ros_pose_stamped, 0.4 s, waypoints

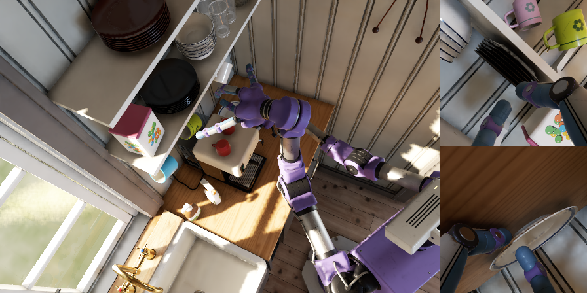R 916 -5 964, 63 41 -66, 55 36 75, 14, tips 0 -17 179, 143 0 160, 0 17 179, -146 0 157. L 691 225 1654, 86 33 -38, -36 -14 -92, 15, tips 0 17 179, 144 0 159, 0 -17 178, -146 0 157. Camera 133 460 2530, 43 -13 -89, -57 -81 -15
right_pose: {position: {x: 0.9160, y: -0.0045, z: 0.9636}, orientation: {x: 0.433, y: 0.802, z: 0.363, w: 0.195}}
right_gripper: {position: 0.0140}
right_thumb: {thumb_x: 0.0000, thumb_y: -0.0171, thumb_z: 0.1788}
right_index: {index_x: 0.1434, index_y: 0.0000, index_z: 0.1600}
right_middle: {middle_x: 0.0004, middle_y: 0.0166, middle_z: 0.1787}
right_ring: {ring_x: -0.1465, ring_y: 0.0000, ring_z: 0.1571}
left_pose: {position: {x: 0.6908, y: 0.2248, z: 1.6542}, orientation: {x: -0.684, y: 0.473, z: -0.316, w: 0.456}}
left_gripper: {position: 0.0146}
left_thumb: {thumb_x: 0.0000, thumb_y: 0.0170, thumb_z: 0.1785}
left_index: {index_x: 0.1443, index_y: 0.0000, index_z: 0.1592}
left_middle: {middle_x: 0.0003, middle_y: -0.0172, middle_z: 0.1784}
left_ring: {ring_x: -0.1458, ring_y: 0.0000, ring_z: 0.1574}

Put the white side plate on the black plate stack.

right_pose: {position: {x: 0.9381, y: 0.0099, z: 0.9575}, orientation: {x: 0.433, y: 0.802, z: 0.363, w: 0.196}}
right_gripper: {position: 0.0152}
right_thumb: {thumb_x: 0.0000, thumb_y: -0.0182, thumb_z: 0.1790}
right_index: {index_x: 0.1464, index_y: 0.0000, index_z: 0.1570}
right_middle: {middle_x: 0.0003, middle_y: 0.0163, middle_z: 0.1783}
right_ring: {ring_x: -0.1471, ring_y: 0.0000, ring_z: 0.1567}
left_pose: {position: {x: 0.6909, y: 0.2250, z: 1.6541}, orientation: {x: -0.684, y: 0.473, z: -0.316, w: 0.456}}
left_gripper: {position: 0.0149}
left_thumb: {thumb_x: 0.0000, thumb_y: 0.0165, thumb_z: 0.1780}
left_index: {index_x: 0.1469, index_y: 0.0000, index_z: 0.1566}
left_middle: {middle_x: 0.0003, middle_y: -0.0174, middle_z: 0.1786}
left_ring: {ring_x: -0.1454, ring_y: 0.0000, ring_z: 0.1578}
